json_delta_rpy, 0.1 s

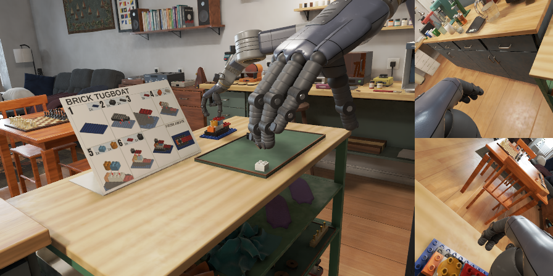R 364 -734 89, 0 0 -100, 65 -76 0, 47, tips 14 15 125, 24 76 125, 6 76 126, -10 40 66, -21 39 59. L 534 287 296, 0 0 -100, -100 0 0, 96, tips 15 12 123, 21 -106 124, 4 -106 125, -13 -107 122, -28 -104 102. Base. Camera 731 606 396, -23 -93 -29, -96 26 -6

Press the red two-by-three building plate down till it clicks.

{"right": {"position": {"x": -0.1, "y": 0.7, "z": -2.5}, "grip": 0.46, "index": {"index_x": -0.1, "index_y": -1.6, "index_z": 0.0}, "middle": {"middle_x": 0.0, "middle_y": -1.3, "middle_z": -0.5}}, "left": {"position": {"x": 0.0, "y": 0.4, "z": -0.1}}}
